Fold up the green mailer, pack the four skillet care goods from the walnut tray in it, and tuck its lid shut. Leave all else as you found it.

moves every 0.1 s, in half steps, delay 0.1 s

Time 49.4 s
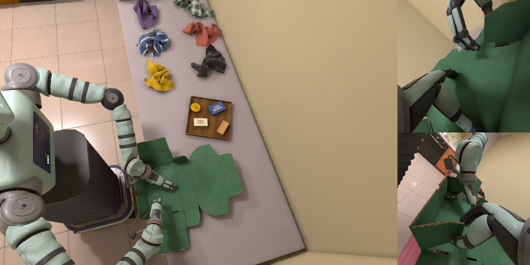C566 R485782277503598518506482598035t512516605i517563605m503564605e448697206 L488795304518598495406518528081t513531589i518390590m504389591e437720375

R456526540482480500500
R458524532486486501500 Lm499502501
R476514518492492499500t501500500
R491502507498496500500
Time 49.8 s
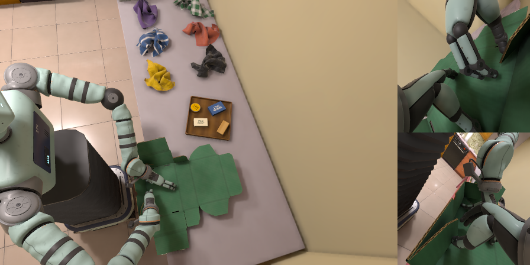C566 R476789284500600504490496599034t512516604i517563605m503564605e457693216 L488795304518598495406518528081t513531589i518390590m504389591e437720375

Rt502499500
R502494500
R523484490506504501500
R547470477512510501500
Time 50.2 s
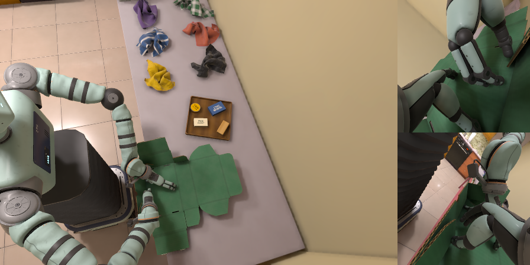C566 R476789285500600503488497599035t513516604i517563605m503564605e457693217 L488795304518598495406518528081t513531589i518390590m503389591e437720375

R564460464518516502500 Lt501498503m499503502
R577456456524522501500t499499500
R588460451530530497500
R592466445535538496500
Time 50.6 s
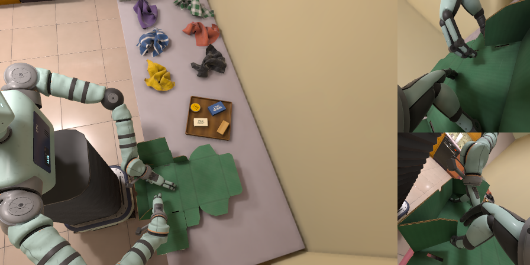C566 R489781278500599516499484599035t514515604i517563605m503564605e451696209 L488795304518598495406518528081t513531589i518390590m503389591e437720375

R594476444537542492500
R597488442535542488500
R592498443533542487500
R586504447534540485500
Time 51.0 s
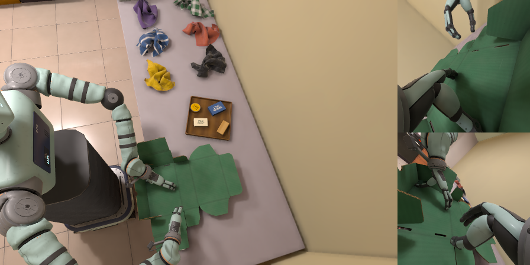C566 R511776266513591540525458587036t513515604i517563605m503564605e446706205 L488795304518598495406518528081t513531589i518390590m503389591e437720375

R569510457526532487500
R547516471517522492500 Lm500503501
R528530487511514495500
R512542497504508496500
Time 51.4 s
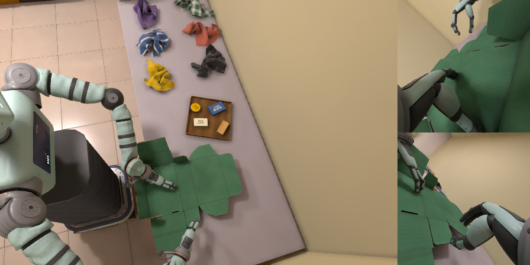C566 R527777256531580552540439569036t513515604i517563605m503564605e445719208 L488795304518598495406518528081t513531589i518390590m503389591e437720375

R504546504502504498500 Lt501497502m500503502
R499540512
R493524525
R490508535 Lt500497503
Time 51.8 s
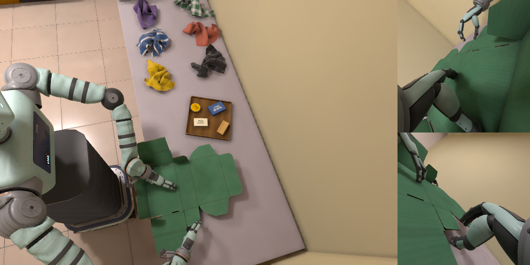C566 R528787257534577554541437566036t513515604i517563605m503564605e447728214 L488795304518598495406518528081t513532588i518390590m504389591e437720375

R488494537
R489484531498500502500
R492466521494494503500
R490448519489488507500
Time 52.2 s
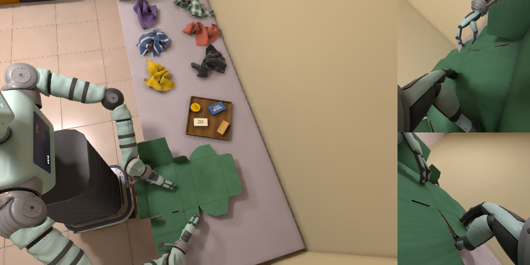C566 R527787264534578553542438566037t512514604i517563605m503564605e445727212 L488795304518598495406518528081t513532588i518390590m504389591e437720375

R487444529479482512500t501502501
R483448543466478515500 Lt501497504
R482458558457478512500
R479472570453480505500
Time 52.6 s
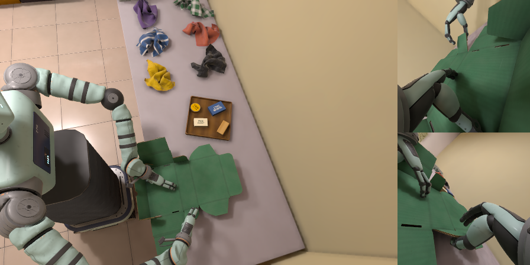C566 R524777270521588543536452580036t512514605i517563605m503564605e450712210 L488795304518598495406519528081t513532588i518390590m503389591e437720375

R480492578456488495500
R482512579461496488500
R487528565474500483500t501502499 Lm499502502
R495540548486502484500
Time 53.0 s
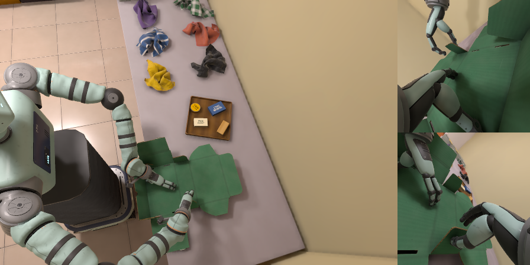C566 R519776285521597513528481594037t512514605i517563605m503564605e459696220 L488795304517598495406518528081t513532589i518390590m504389591e437720375

R501546532493502489500t501502499 Lt500496503
R504544521499500494500
R503528510500500496500
Lm500500499
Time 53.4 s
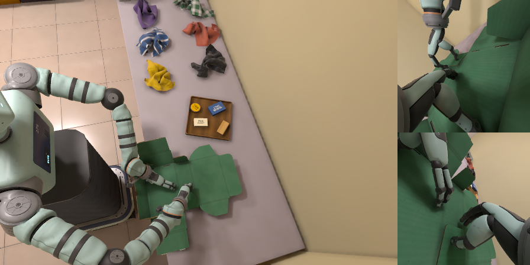C566 R520785293530595507527485595036t513515604i517563605m503564605e463700227 L488795304517598495406518528081t513532588i518390590m503391592e437720375

Lm501499498
hold
R498494502t501503500i500498500m500497500 Lt501496504m500499499
R496474498498496504500t501505500i500496500m500495500 Lt501496505m500499500
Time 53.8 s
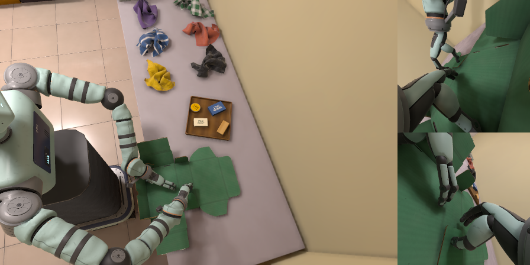C566 R520787293530595507527485595036t512515604i517563605m503564605e463702227 L488794304517599495406517528081t513532588i518390590m503390591e437720375

R493456491495492508500i500496500m500495500
R496454481493486511500i500496500m500495500
R501460472492480515500t500503500i500496500m500495500
R504468462490476519500t500503500i500496500m500495500
